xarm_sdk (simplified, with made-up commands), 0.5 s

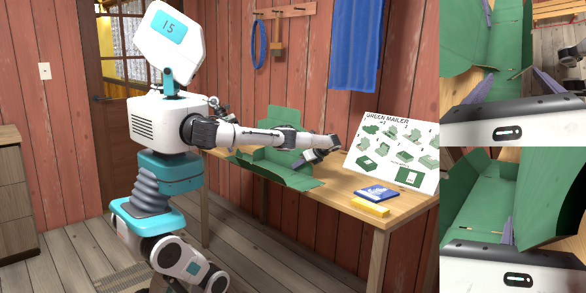R 646 -145 788, 5 77 -63, 100 -5 1, 2. L 512 121 858, 16 -55 -82, -99 -12 -11, 110. Base. Camera -591 -1115 1357, 60 75 -29, 78 -63 -1
right.set_servo_cartesian([645.5, -145.0, 788.4, 178.9, -50.6, 87.8])
right.set_gripper_position(16)
left.set_servo_cartesian([512.1, 120.5, 857.7, -172.1, -34.5, -87.7])
left.set_gripper_position(729)
base.move(0.0, 0.0, 0.0)

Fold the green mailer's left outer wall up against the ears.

right.set_servo_cartesian([641.7, -146.6, 767.6, 180.0, -50.0, 87.1])
right.set_gripper_position(8)
left.set_servo_cartesian([424.2, 177.8, 823.7, -179.6, -43.3, -69.8])
left.set_gripper_position(768)
